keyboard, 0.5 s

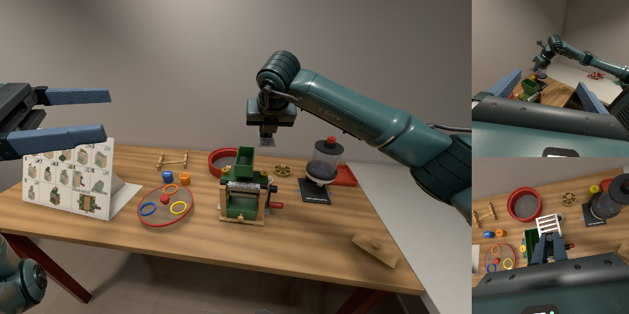R 87 228 466, 6 82 57, 100 -1 -9, 13. L -190 85 239, 90 7 44, 43 12 -90, 110. Base. Camera 1438, 0 56 83, 100 0 0

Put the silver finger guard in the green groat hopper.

R> a56 f32 s2 e4 x12
